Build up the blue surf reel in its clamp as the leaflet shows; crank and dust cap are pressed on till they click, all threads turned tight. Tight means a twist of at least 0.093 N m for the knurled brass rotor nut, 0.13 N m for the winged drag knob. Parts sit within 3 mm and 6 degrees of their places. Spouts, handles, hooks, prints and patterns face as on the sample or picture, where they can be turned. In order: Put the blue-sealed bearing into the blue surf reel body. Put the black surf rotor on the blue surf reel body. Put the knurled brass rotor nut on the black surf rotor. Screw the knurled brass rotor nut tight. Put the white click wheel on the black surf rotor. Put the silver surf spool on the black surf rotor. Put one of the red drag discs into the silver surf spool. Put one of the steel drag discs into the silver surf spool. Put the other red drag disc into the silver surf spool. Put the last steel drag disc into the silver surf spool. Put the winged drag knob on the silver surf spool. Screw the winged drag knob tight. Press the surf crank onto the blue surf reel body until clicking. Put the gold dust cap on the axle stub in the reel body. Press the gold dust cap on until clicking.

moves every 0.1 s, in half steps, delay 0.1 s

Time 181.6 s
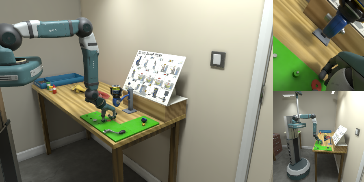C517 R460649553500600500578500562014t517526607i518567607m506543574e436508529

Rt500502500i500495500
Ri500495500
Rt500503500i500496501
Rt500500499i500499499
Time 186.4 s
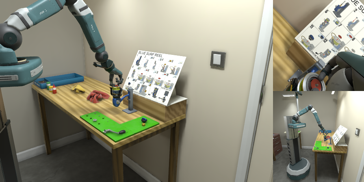C517 R470600579500600500572500570010t518529607i518563608m506544567e421471526

Rt500495501i500505500
Rt499496500i499507500m500500502
Rm500499504
Rm500499505
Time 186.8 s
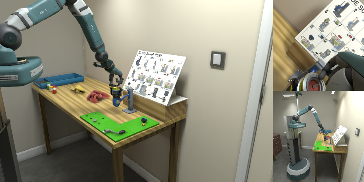C517 R470600579500600500572500570017t517524607i517569608m506544568e421471526

Rm500500505
R500494500
R500482500
R500474500
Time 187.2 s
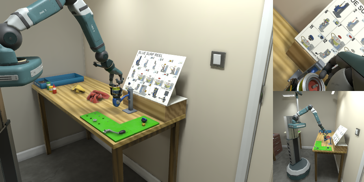C517 R470599579500600500572500570018t517524607i517570608m506544574e421471526

R500472500
R500478500
R500488500
hold
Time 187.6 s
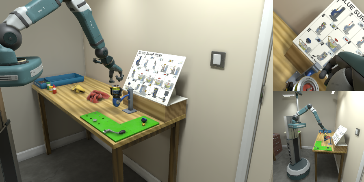C517 R471594580500600500572500570018t517524607i517570608m506544574e419467524

hold
R492498489t500498499i500502499
R480498477
R462498456t500498500
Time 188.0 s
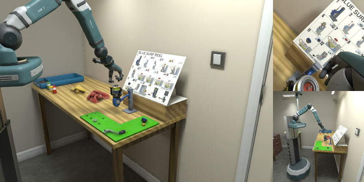C517 R469594578500600500572500570020t517523606i517571608m506544574e418466524

R446500439
R435512429500502500500
R433530425
R438552433
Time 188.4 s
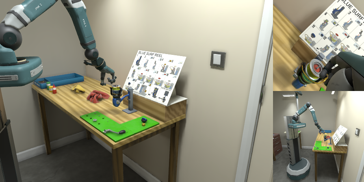C517 R458595565500600500572499569022t517522607i517572607m506544574e416461520

R443570444
R452586458
R461596467
R470602476
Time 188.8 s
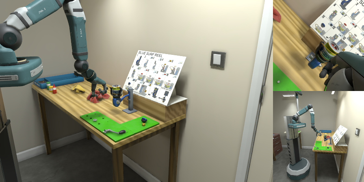C517 R446611554500600500572500569022t517522607i517572607m506544574e420468524

R477604484500498500500
R480600487
R480590490
R484564492
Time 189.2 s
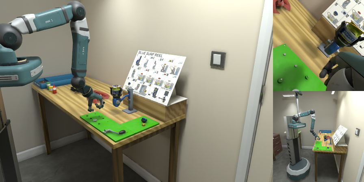C517 R441632550500600500572500570022t517522607i517572607m506544574e427489532

R490540493
R497518496
R498506499
hold
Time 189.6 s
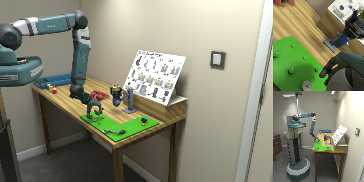C517 R439640549500600500572500570022t517522607i517572607m506544574e429500534

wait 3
R498508504500498500500
R498518508
R498524508500498500500
R497526505500498500500
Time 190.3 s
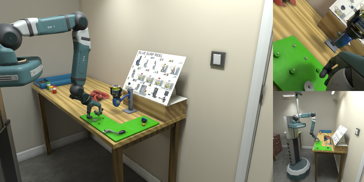C517 R439642550500600500571500570022t517522607i517572607m506544574e429502535

R498522504
R499518502
R500510500
R500504500
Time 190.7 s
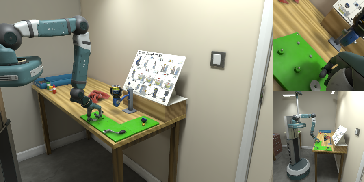C517 R439647551500600500570500571022t517522607i517572607m506544574e429506536

hold
Rt500505500i500495501
hold
hold
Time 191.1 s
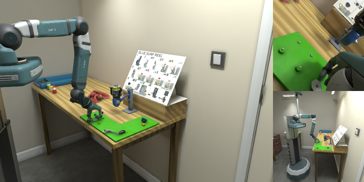C517 R439647551500600500570500571019t517523607i517570608m506544574e429507536

Ri501495500
Rt500501500i501494500
Rt501502500
Rt501503500i501494500
